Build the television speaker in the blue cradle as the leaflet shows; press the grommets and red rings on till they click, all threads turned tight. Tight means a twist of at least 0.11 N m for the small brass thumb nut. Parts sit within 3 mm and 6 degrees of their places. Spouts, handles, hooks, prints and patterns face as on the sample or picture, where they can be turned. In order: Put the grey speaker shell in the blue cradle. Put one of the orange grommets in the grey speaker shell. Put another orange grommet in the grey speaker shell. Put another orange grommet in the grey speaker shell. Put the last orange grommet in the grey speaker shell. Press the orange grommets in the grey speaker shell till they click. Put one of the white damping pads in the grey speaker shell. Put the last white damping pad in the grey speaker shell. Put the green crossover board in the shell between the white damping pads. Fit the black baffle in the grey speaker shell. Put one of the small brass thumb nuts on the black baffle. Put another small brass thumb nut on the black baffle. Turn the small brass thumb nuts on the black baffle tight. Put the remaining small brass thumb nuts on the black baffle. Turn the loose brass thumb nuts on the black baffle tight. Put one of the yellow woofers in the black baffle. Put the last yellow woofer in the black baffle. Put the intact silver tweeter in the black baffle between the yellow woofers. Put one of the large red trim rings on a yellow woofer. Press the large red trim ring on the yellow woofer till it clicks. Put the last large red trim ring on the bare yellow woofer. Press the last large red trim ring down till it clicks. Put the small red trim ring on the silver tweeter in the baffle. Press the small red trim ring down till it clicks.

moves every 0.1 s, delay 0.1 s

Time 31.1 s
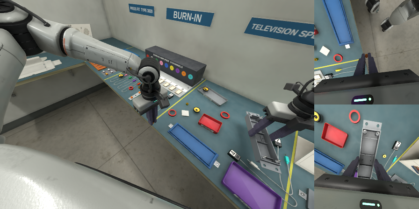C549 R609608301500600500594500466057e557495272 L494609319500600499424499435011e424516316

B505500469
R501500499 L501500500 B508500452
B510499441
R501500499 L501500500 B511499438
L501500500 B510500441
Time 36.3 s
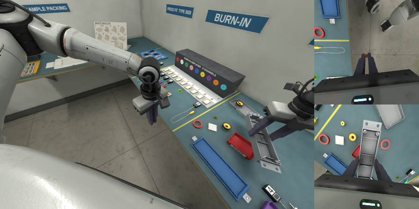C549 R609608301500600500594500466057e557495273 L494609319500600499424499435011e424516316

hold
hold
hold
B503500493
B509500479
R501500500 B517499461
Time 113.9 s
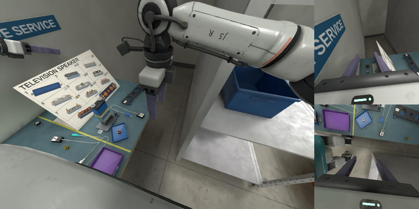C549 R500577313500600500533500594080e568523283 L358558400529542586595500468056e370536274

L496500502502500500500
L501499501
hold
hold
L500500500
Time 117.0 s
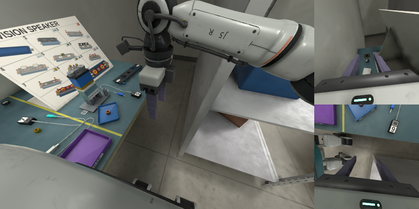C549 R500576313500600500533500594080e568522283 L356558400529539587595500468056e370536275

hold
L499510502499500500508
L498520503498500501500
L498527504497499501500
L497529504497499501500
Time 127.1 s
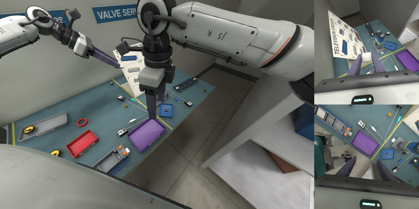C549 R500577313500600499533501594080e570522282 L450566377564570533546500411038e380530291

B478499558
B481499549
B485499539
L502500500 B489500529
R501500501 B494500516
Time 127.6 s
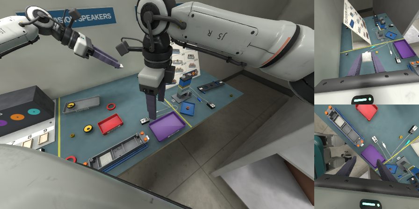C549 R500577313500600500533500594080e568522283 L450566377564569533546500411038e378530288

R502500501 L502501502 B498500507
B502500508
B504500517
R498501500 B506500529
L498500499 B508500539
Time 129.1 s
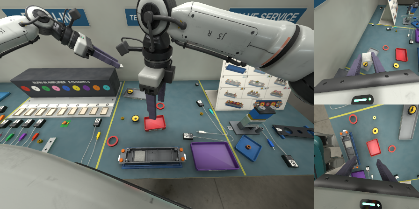C549 R500577313500600499533501594080e569522280 L450566377564570533546500411038e379530289

B515501568
B513501562
B511501555
B510500547
L501500500 B508500538
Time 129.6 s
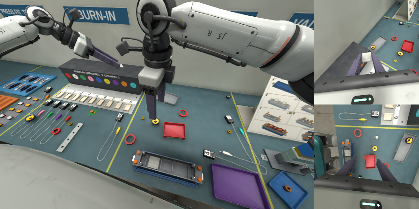C549 R500577313500600499533501594080e569522281 L450566377564570533546500411038e379530288

R501500500 B506500528
L501500500 B504500517
R501499500 L502500500
hold
hold
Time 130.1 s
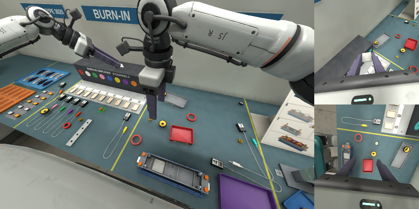C549 R500577313500600500533500594080e568522283 L450566377564570533546500411038e378530287

L499500500
hold
hold
hold
R512497501500500500492 L506502493500504500500
R526494502 L512505484500509500500
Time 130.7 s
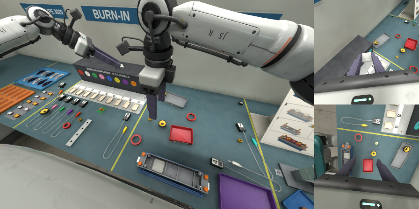C549 R500577313500600500533500594080e568522283 L450566377564570533546500411038e378530287

R540491503500501500500 L518508477500514500500
R548489503e538488486 L522509472500517500500
R552489503e540486482 L523510469500518500500
R552489502500501500500 L523510468500518500500
R552489501 L522510469500518500500
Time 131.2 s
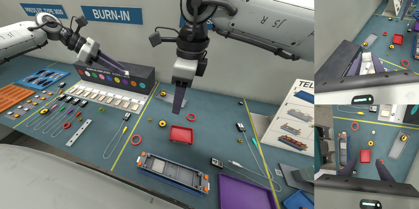C549 R522572315500600500534500594072e586519277 L460570364570570516521501402038e378531288

R552489501e532489478 L522510469500518500500
R552490500499501499500e530488476 L522510469499518500500
R552491498e528495477 L522511469499518500500
R552493496 L522511469500518500500
R552492496500501499500e526497474 L521510469500518500500
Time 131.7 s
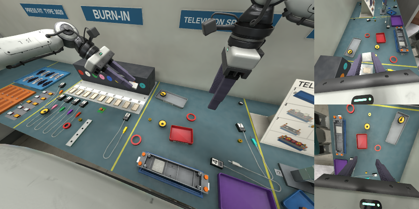C549 R551566315499600500535501594072e604516265 L472576347571570491487500401038e381532292

R552492494e524493471 L521510469500518500500
R552493493500501500500e522497472 L520510469500518500500
R552495492e520501474 L520510469499518500500
R552496490500501499500e519505475 L520510469499518500500
R551496488e517504474 L520510469500518500500
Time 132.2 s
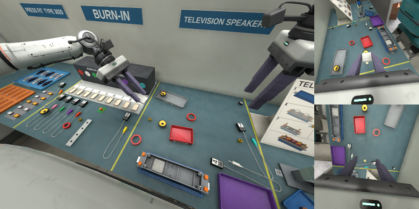C549 R579562312499600500537501593072e617515249 L484582330564570467454500411038e388532299

R550497486e515498472 L520510469500518500500e522499516
R550498484500501500500e513499472 L520510470500518500500e522499518
R550499483e513504474 L519510471500518500500e525500517
R550500482500501499500e511506476 L519511470500518500500
R549502480 L519510470500518500500
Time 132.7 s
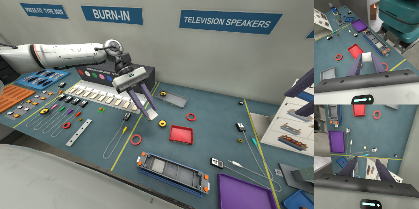C549 R607561304499600500538500593072e626516234 L495587313549570447426500432038e400532309

R548505478500501499500 L519510471500518500500
R547507477 L519510472500518500500
R546510476499501500500 L519510471500518500500
R544512475 L519510471500518500500
R543514473500501499500 L518511471500518500500e540504510
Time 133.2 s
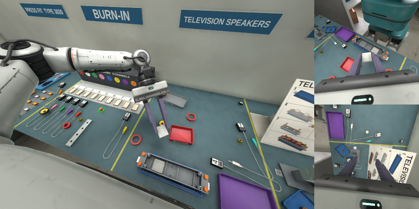C549 R634564292499600500539500592072e631522221 L506593297527570434408500462038e417534317

R542516472 L518510472500517500500e539501507
R541518472500501499500e503509477 L518510473500517500500
R539519471 L518510473500518500500
R538521471500501500500 L518510472500518499500
R537525470 L518511472500517499500
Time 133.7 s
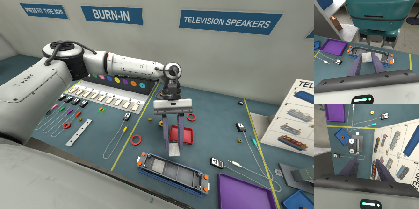C549 R657573276500600500541500591072e633528208 L516599282503570428400500496038e441536321

R535525469500501499500 L519510474500517500500
R533526469500501499500 L518509475500517500500
R532527469 L514507480500514500500
R532528468500501500500 L510506486500509500500
R531528468 L505503493500505499500
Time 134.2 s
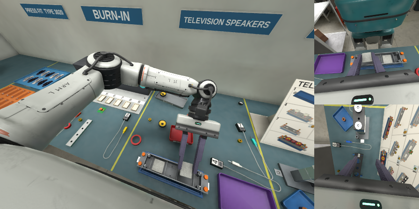C549 R676588260499600500542500591072e633533199 L525604268480569431404500527038e465541317

R530529468500501499500
R529529468 L500500500
R529528470500501499500
R524522476
R517516483
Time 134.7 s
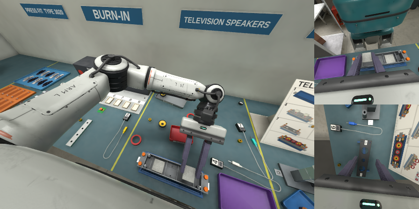C549 R693604242500600501544500590072e633537196 L527605266478570432405500532038e469542316

R509508491
R503502497
hold
hold
R499511500 L500509500
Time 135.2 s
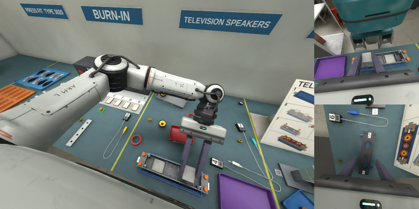C549 R698608237500600501544499590072e634537198 L527605266478570432405500531038e469542316

R498522500 L500518500
R498529500499501500500 L500520499
R499530500 L500517500
R500523500 L500516500501500501500
R500512500501500500478 L500515500
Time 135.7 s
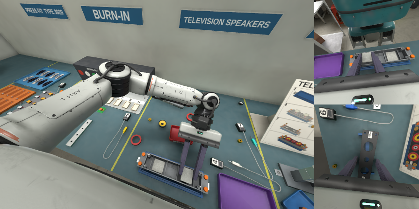C549 R697621237500600499544500590072e634539199 L527613266478569432405500531038e469546315

R500505500 L500511500
L499508500500500499513
hold
hold
hold
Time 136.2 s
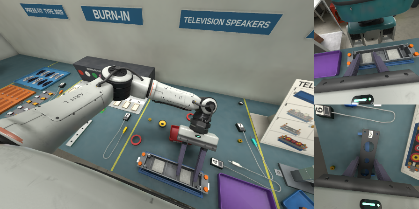C549 R697623237500600500544500590057e634540199 L527618266477570432405500532051e470549315

R500497500500500500490
R500486500 L501495500
R499473500 L500488500
R496460504 L499474501500499500500
R491453508 L496464503501498500476e491477506
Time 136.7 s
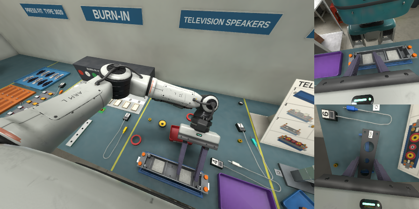C549 R697615237500600500544499590057e633539198 L527614266478570432405500531051e469548315

R484453515 L484469512503493499500e470473512
R478456521 L472482522506488499500
R475457524 L464493529507485499500
R475457524 L462499530507484499500
R475459523e501489511 L462503530508484500500
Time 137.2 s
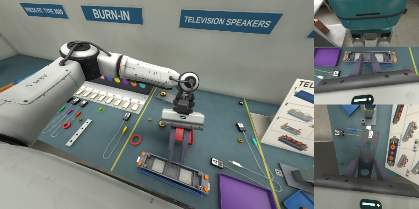C549 R686589247501600500545499590057e633535195 L514602276492577436401500512027e449536320

R475459524e502487514 L462503531508484500500
R473460525e502487516 L461503532508484501500
R471462525e501488516 L461503532508484501500
R467467526e500488515 L461502531508484502500
R462473526e500488514 L461503531508484503500
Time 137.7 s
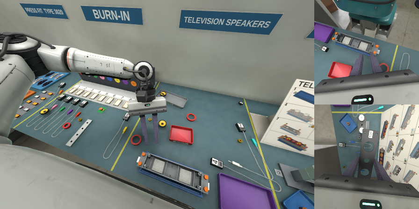C549 R671567261501600500545499590057e634530201 L492604293511586449402501480027e416530316

R458481526e499489510 L460502532508484503500
R455488525e499490509 L460502532508484503500
R452494523e499494507 L460503532508484504500
R450498521 L459502532508484505500
R449501519 L459502532507483505500
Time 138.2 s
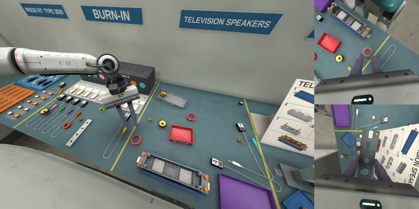C549 R647559274501600500545499590057e633524207 L470605311519593468413500451027e392529303

R448501516 L459502532507483506500
R447501513 L458502532507484506500
R447502510 L458502531506484506500e485501482
R447505505 L458502531506484507500e488501485
R446509501 L458501532506484507500e491502488
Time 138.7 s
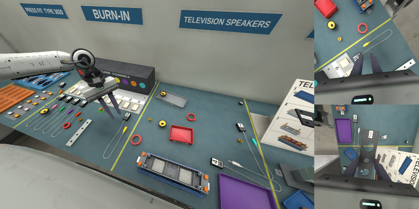C549 R618560281502600500545499590057e632522212 L447606328517597485433500426027e380531290

R447514498 L458502531505484507500e493501490
R449518496e498496509 L457502531505483508500
R450521493e498496509 L458501531505484508500
R453522491e498497510 L459501529504485508500
R462520492 L466501523503487507500
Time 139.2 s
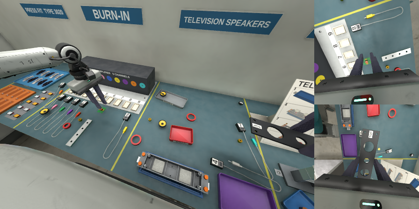C549 R590569278502600500545499590057e631520218 L424607345506600497459500409027e377531286

R473515495 L476500517502491505500
R486508497 L488500509501495503500
R495502499 L496500503
hold
hold
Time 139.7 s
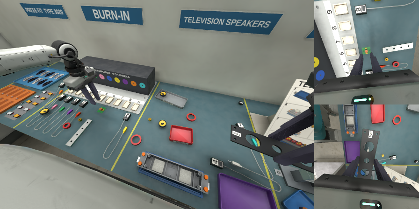C549 R580574276500600500544500590057e631519221 L414607351500600500470500405027e377531286

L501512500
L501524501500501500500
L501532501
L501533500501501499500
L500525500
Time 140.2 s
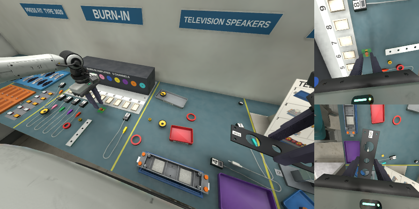C549 R580574276500600500544500590057e631519221 L415618351500600500469500405027e378533288

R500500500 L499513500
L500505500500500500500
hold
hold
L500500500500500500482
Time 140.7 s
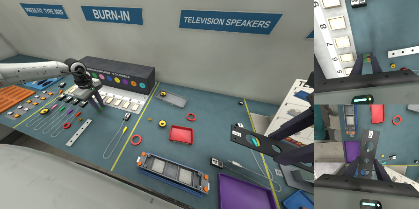C549 R580575276500600500544500590057e631520221 L415624351500600500469500405027e379534289

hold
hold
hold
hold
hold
